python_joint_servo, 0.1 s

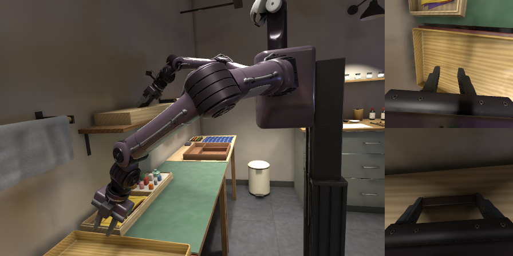R joints 115 30 -105 81 -60 -15 -41, 725 -146 469, 74 0 -67, 1 -100 0, 100. L joints 83 63 -114 81 -32 -9 17, 602 415 125, 49 0 -87, -87 0 -49, 34. Torso joints 804. Base. Camera 148 925 519, 27 -95 -17, -96 -26 -7
right.servo_j([2.012, 0.531, -1.836, 1.411, -1.045, -0.264, -0.723])
right.gripper.move(0.100)
left.servo_j([1.450, 1.098, -1.985, 1.419, -0.556, -0.150, 0.305])
left.gripper.move(0.034)
torso.move(0.804)
base.move(0.000, 0.000, 0.000)

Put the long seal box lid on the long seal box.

right.servo_j([2.020, 0.533, -1.832, 1.416, -1.055, -0.262, -0.720])
right.gripper.move(0.090)
left.servo_j([1.451, 1.099, -1.985, 1.420, -0.555, -0.150, 0.305])
